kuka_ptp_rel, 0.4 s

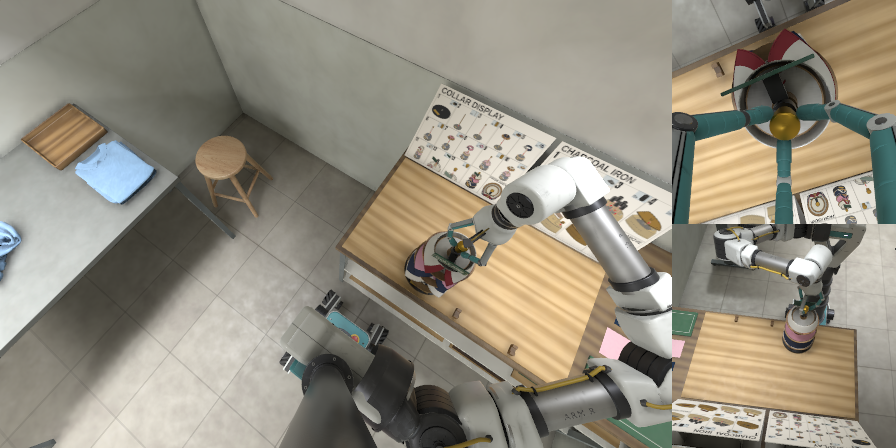R joints 111 43 -85 107 -71 103 -152, 426 -118 322, -1 0 -100, 78 62 0, 27, tips 0 -18 199, 17 10 199, -18 11 199. Torso joints 338. Base. Camera 62 25 1037, 29 21 -93, 58 -82 0

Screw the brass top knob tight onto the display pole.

PTP_REL {A1 1.84, A2 0.38, A3 -2.38, A4 0.23, A5 0.94, A6 -1.53, A7 21.86}
GRIP(10.0)
SET_thumb({thumb_x 0.0, thumb_y 5.0, thumb_z -2.2})
SET_index({index_x -7.0, index_y -3.4, index_z -2.1})
SET_middle({middle_x 6.6, middle_y -4.6, middle_z -1.8})
